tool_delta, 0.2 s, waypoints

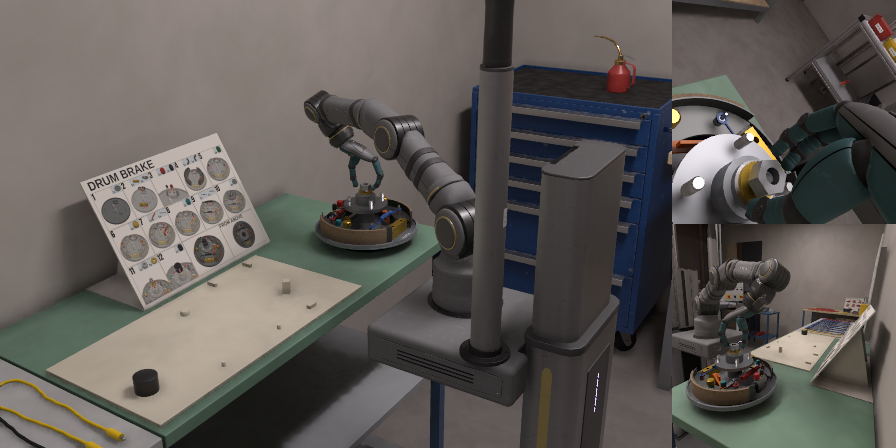R 49 682 1891, -1 100 0, 93 0 -36, 36, tips 13 15 105, 20 65 105, 5 63 106. Base. Camera 1689, -1 38 92, 100 3 0

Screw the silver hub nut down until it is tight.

R500501500500500500498t500500500i499498500m500500500 B500499500
